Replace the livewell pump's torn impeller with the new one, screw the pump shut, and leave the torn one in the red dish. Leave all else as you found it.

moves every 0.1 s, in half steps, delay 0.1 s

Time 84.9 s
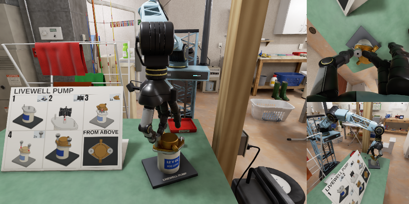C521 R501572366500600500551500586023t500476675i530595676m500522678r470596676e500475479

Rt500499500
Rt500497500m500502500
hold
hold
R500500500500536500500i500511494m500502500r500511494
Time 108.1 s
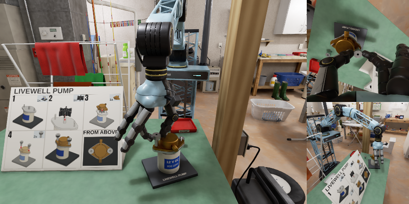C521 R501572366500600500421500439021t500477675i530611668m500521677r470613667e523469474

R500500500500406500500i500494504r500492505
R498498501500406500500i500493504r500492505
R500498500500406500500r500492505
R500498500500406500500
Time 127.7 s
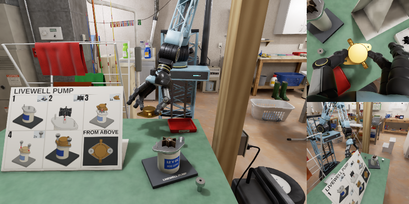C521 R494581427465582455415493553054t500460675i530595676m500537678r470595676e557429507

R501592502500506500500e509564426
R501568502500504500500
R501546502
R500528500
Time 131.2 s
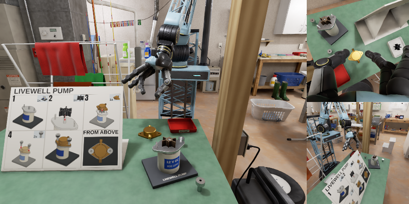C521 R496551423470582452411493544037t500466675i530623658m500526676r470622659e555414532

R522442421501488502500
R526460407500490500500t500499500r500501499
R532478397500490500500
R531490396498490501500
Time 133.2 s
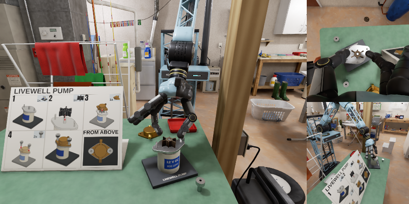C521 R512572371483582446402491518045t500465676i530625657m500533678r470625657e547440494

hold
R500514500t500501500m500499500
R500526500t500503499i500496503m500495499r500496504
R500534500499500503500t500501500i500499500m500499500r500500501
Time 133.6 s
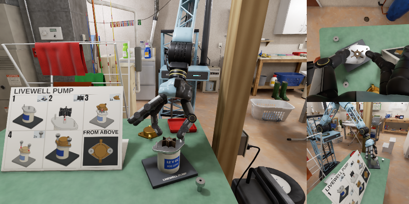C521 R512574371483582446402491518044t500465676i530625657m500533678r470625657e547440493

R500530500t500503499i500497503m500496499r500496503
R501518502t500500501i500503498m500501501r500501499
Rr500503497
Rr500505496
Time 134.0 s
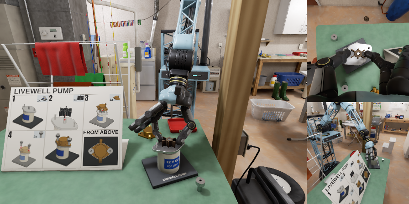C521 R512579371482582445402490518040t500467676i530624658m500530678r470620661e547443491

Rt500501500m500498500r500504496
Rt500505500m500495500
Rt500508500m500491500
Rt500511500m500489500
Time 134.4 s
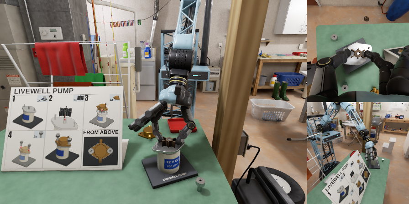C521 R512579371482582445402490518033t500470676i530625657m500527678r470624657e547443491

Rt500512500m500489500
Rt500502499i500499501m500497498r500499501
Rt500501498i500496504m500496497r500495505
R499500498i500494505r500493506
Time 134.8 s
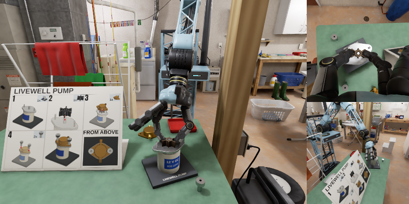C521 R512579371482582445402490518028t500473676i530624658m500524678r470624658e547443491

R500494500i500494505r500493506
R500486500i500495504r500495504
R500480500i500494504m500497499r500495504
R500476500
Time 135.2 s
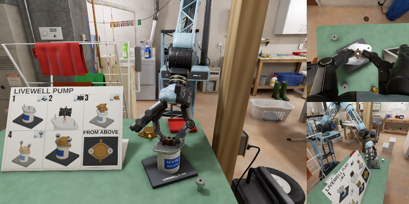C521 R512577371482582446402490518028t500472676i530617663m500524678r470617664e547443491

R500472500i500496503
R500470500i500497502
R501474502
R500484500
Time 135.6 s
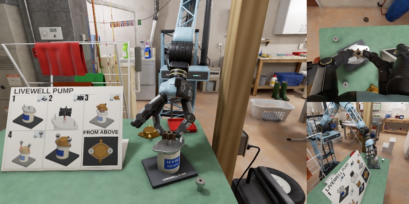C521 R512571371482582445402490518028t500473676i530611667m500524678r470614666e548440494

R500494500
hold
hold
R507500524500498500500
R514500549500496500500
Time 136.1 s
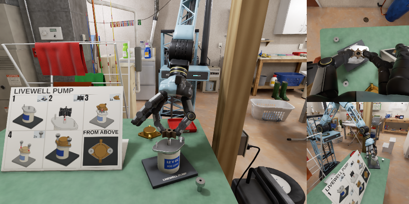C521 R512571371482582445402490518028t500473676i530611668m500524678r470614666e548439495

R520498581499492498500
R525500598502490499500
R527500609502490499500
R532500610502488499500
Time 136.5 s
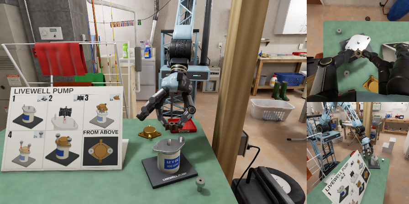C521 R515571385485582444401491514028t500473676i530611668m500524678r470613666e546432503

R531500613502488499500
R529502612502490499500
R531502613502490499500
R531502613502490499500e486464565
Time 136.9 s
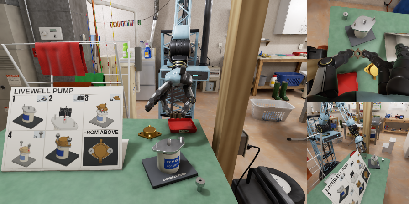C521 R522570408489582443401491506028t500473676i530611668m500524678r470613666e542422517

R529502612502488499500i500499501m500496499e489466566
R531506609502488499500e488470560
R527526597502488499500
R520550581502488499500
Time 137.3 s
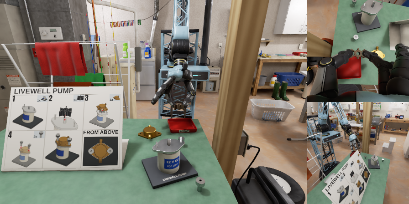C521 R528571431493582443400491498028t500473676i530610668m500524678r470613666e540415530

R510580547502488499500
R505592518502490499500
R501584502502492499500
R500560500
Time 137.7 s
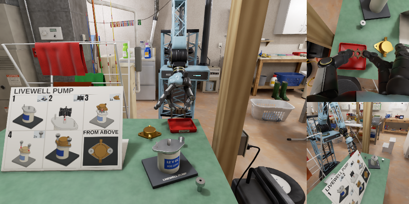C521 R531587442499582443401491490028t500473676i530610668m500524678r470613666e533422518

R499530503
hold
hold
hold
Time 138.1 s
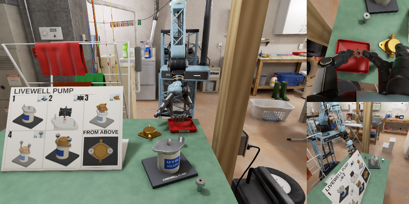C521 R531593442500582443401491488028t500473676i530610668m500524678r470613666e532424514

hold
R504516500
R508534498
R506542499
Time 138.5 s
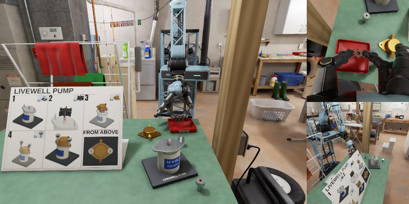C521 R532595442500582443401491488028t500473676i530610668m500524678r470613666e532427511

R503536498e506528462
R501526502
R500520500m500497499
R498512501t500501500m500499500
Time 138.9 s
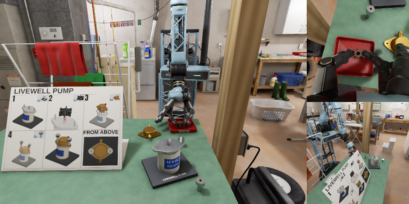C521 R532601442500582443401491488028t500473676i530610668m500524678r470613666e533430505

R498504501t500499500m500501500
hold
R500500500t500499500m500501500
Rt500498500m500501500
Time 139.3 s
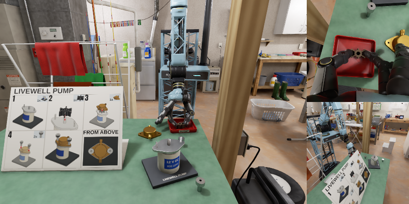C521 R532603442500582443401491488030t500472676i530610668m500525678r470613666e532432504

Rt500496500m500504500
Rt500495500m500504500
Rm500504500
Rt500497500
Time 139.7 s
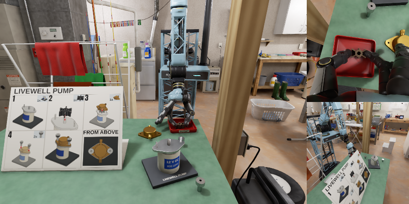C521 R532603442500582443401491488037t500468676i530610668m500528678r470613666e532432504

hold
hold
hold
R500480500m500500499
R498460501t500497500i500503498m500503499r500503498
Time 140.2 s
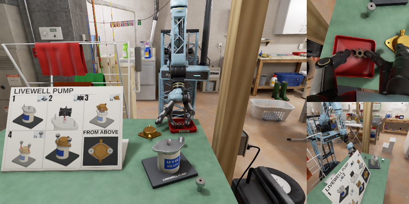C521 R532602442500582443401491488040t500467676i530610668m500530678r470613666e532431505

R487450501498506501500i500509494m500505500r500507495
R467458502500514500500t500498500i500511492m500504500r500508493
R436476500500522500500i500509492m500502501
R407490502500528500500i500506495r500505496
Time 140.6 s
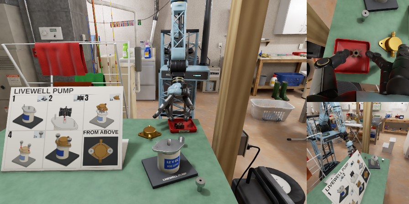C521 R529594442497582443401491493046t500464676i530618663m500533677r470618663e533426512

R394500502500532500500i500505496
R391500502502532499500m500499500
R394500502502532499500r500505496
R392500503501532502500e489508492
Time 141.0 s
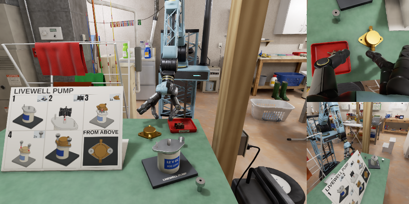C521 R509593442486582445401492513047t500464676i530624658m500534678r470621660e528425514

R392500503501532502500e493510488
R394498502501532502500
R391498502500534500500
R391500502500532500500
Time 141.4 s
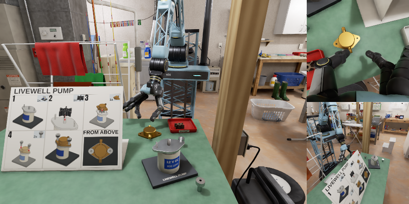C521 R487593443474583450407492535046t500464676i530625657m500534678r470625657e524427512

R391500502501532502500
R391498502501532502500
R394498500501532502500
R394500502501532502500
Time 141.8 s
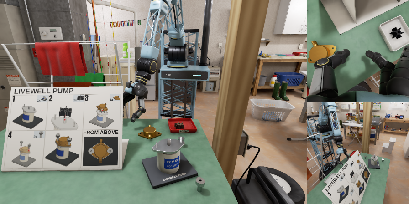C521 R464593443464583458417492555046t500464676i530625657m500534678r470625657e520430509

R393500501501532502500
R393500501501532502500
R392498499501532502500
R394500500500532500500
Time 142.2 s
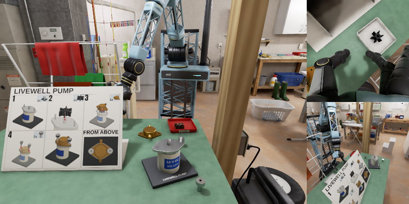C521 R441593443455583467432492573046t500464676i530625657m500534678r470625657e518435503

R397500500500532500500
R406502500501528502500
R436510500501518502500
R468518500501510502500
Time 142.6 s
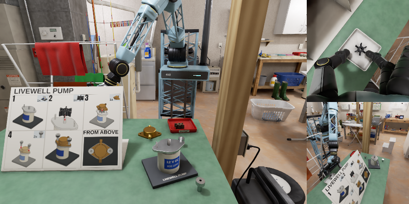C521 R420593444450584478449492586046t500464676i530625657m500534678r470625657e518444494

R488516502
hold
hold
hold
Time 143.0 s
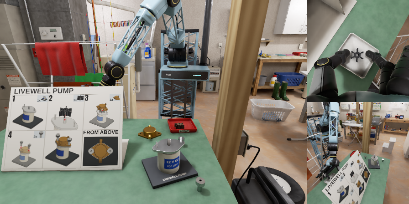C521 R416596444448583481453491588046t500464676i530625657m500534678r470625657e518449490

R504514503t500501500m500498500
R509528504i500499501m500497499r500499501
R506536503t500504499i500495504m500493498r500495504
R503530501498502501500t500499500i500500499m500499500r500500499
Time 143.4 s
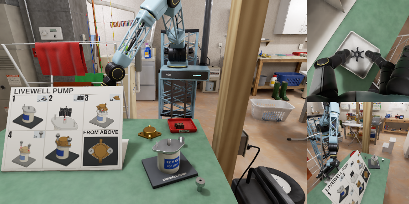C521 R416599444448583481453491588044t500465676i530625657m500532678r470625657e517450489

R500518500t500502500i500499501m500497500r500499501
Rt500500501i500503497m500503501r500503497
hold
R500502500t500501501m500500501
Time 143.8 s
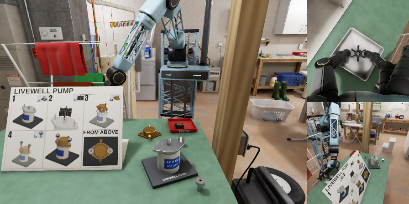C521 R417603444448583481454491588040t500466676i530623658m500530678r470623658e515452488

Rt500504500m500495500
Rt500507500m500491500
Rt500510500m500489500
Rt500512500m500489500
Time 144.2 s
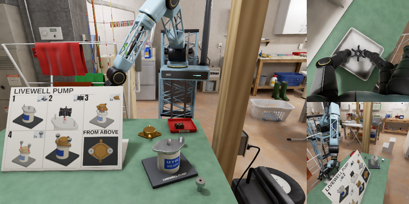C521 R417603444448583480454492588031t500470676i530624657m500525678r470624657e515452488

Rt500499500m500494500
Rt500502499m500496498
Rt500505498i500498502m500491496r500498502
R500502500i500495504r500495504
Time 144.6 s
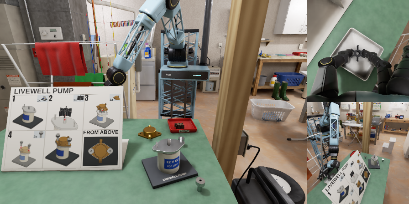C521 R417603444448583480454492588027t500472676i530624657m500523679r470624657e515452488

R500496500i500493506r500493506
R498490501i500492506r500493506
R500478500i500493505m500493498r500493505
R500468500t500504499i500494505m500494498r500493505
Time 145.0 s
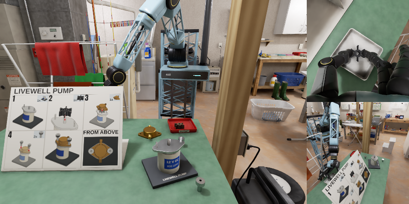C521 R417601444448583481454491588027t500473676i530615664m500523679r470616664e516451489

R501464502r500494504
R499466503i500496503
R500478500r500498502
hold
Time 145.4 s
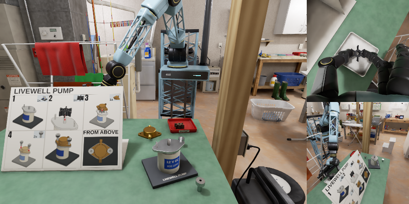C521 R417595444448583480454492588027t500473676i530611667m500523679r470611667e519448490

hold
hold
R520490495501496502500
R546482488500494500500
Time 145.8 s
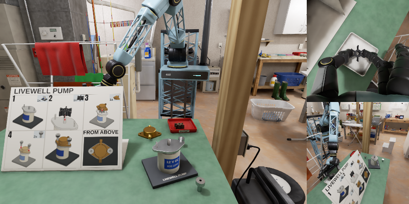C521 R417594444448583481453491588027t500473676i530610668m500523679r470610668e519447490

R575472478500490500500
R593468473500488500500
R603466472500486500500
R605464471500488500500
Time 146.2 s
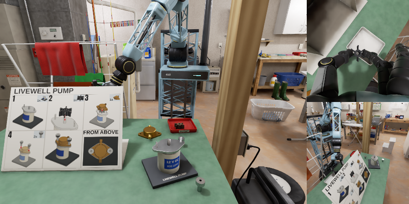C521 R433589440449583477447491584027t500473676i530610668m500523679r470610668e529442493

R605462471502488499500
R607464470502486499500
R607462470500486500500t500505499m500492498r500499500
R603464472500486500500i500498501m500492497r500498501
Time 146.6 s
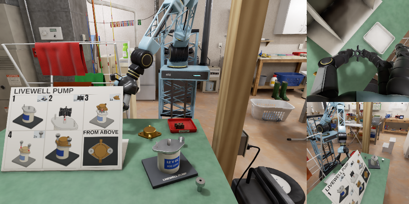C521 R455581434452583472439491579027t500473676i530610668m500523679r470610668e547436498

R604464469500486500500i500496502m500491497r500496502e582482532
R605464471502486499500i500495503r500496503e580484533
R603464472502488499500r500496503e581488535
R602464470500488500500i500497502r500497502e578490537
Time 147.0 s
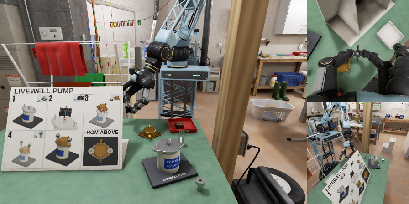C521 R476573428455583468432491572027t500473676i530606670m500523679r470606671e564432504

R604464469500486500500e574492538
R602464466500484500500e569494537
R598470454500482500500m500492497e552496528
R590476440501480502500i500502499r500502499e532500516
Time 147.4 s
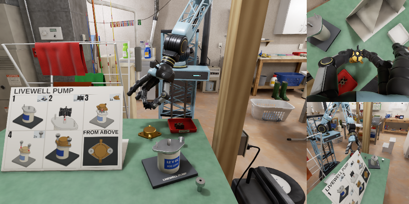C521 R497566421458583463425491565027t500473676i530604672m500523679r470603672e579430512

R572484423500476500500t500504499i500504498m500493498r500504498e503502498
R553492411500472500500i500505497r500505497e478506480
R530504398500470500500r500504497e455514461
R514512391499470498500i500503498e446522448
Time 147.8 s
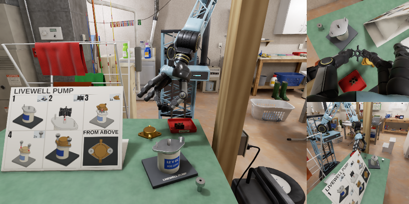C521 R512563402466583456413490549027t500473676i530608669m500523679r470608670e580432510

R500516390499470498500e436528440
R494518391499470498500t500505499i500501500m500492498e429530439
R491518397497470499500i500498501m500491497r500498501e420530444
R489518407496474497500t500505498i500495503r500496502e420528451
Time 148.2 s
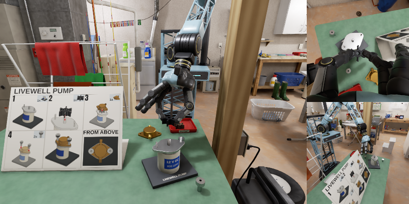C521 R513567382474584452406490532027t500473676i530610668m500523679r470609668e573437501

R492522436496482497500r500496503
R495524466497490499500i500496502r500496502
R499518489
Rt500504499m500492498r500498501
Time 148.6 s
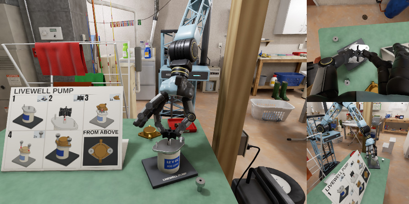C521 R512572371480583448403490522027t500473676i530604672m500523679r470603672e562444492

R496500500i500502499m500493498r500502499
R497500502499498498500i500504498r500504498
Ri500505497r500505497
Ri500504498
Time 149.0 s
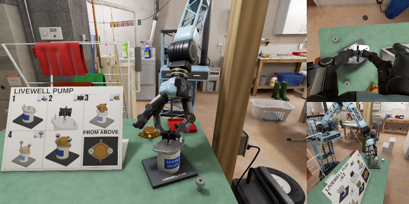C521 R511572371481583448403491521027t500473676i530607670m500523679r470607670e559443492

R502500499
R502502499
R500504500i500501499r500502499
R500506500
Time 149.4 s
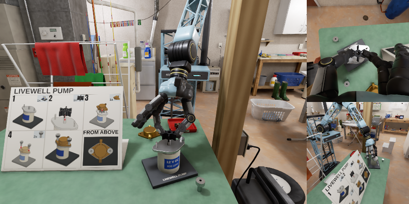C521 R512573371481583448403491521027t500473676i530609669m500523679r470609668e559443492

R500508500
R500510500
R498510501
R500512500
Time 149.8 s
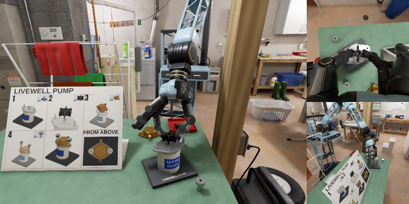C521 R512574371481583448403491521027t500473676i530610668m500523679r470610668e559444491

R500512500
R500512500
R500510500
R500512500
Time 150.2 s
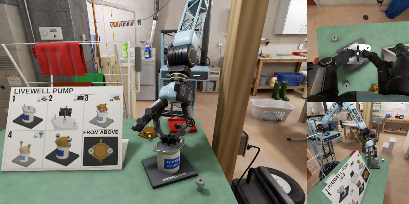C521 R512577371481583448403491521027t500473676i530610668m500523679r470610668e558445490

R500512500
R500512500
R500510500
R500506500
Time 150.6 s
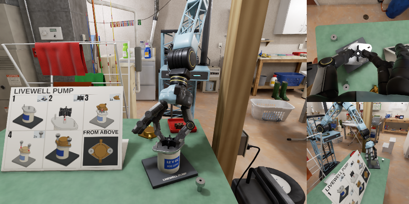C521 R512579371481583448403491521027t500473676i530610668m500523679r470610668e558446489

R500500500
hold
hold
hold
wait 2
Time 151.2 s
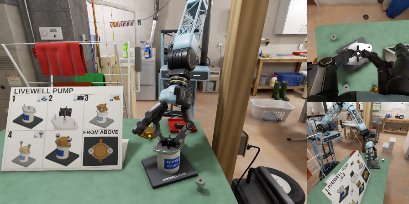C521 R512579371481583448403491521027t500473676i530610668m500523679r470610668e557446489

Rt500503500m500493498
Rt500501500m500497499
Rt500499500m500501500
R500500500
Rt500499500m500501500
Rt500498500m500501500
